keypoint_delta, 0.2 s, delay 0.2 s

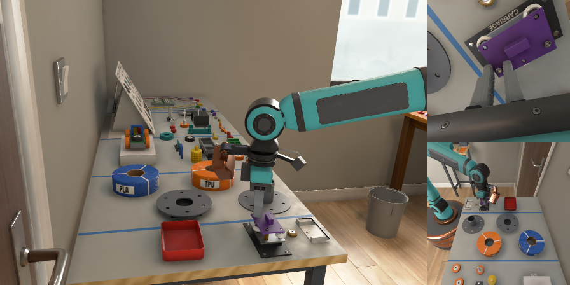R 122 433 782, 1 100 0, -10 0 -99, 14. Base. Camera 494, 1 32 95, 100 -4 0

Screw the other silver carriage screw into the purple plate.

R500500499468499487532499516
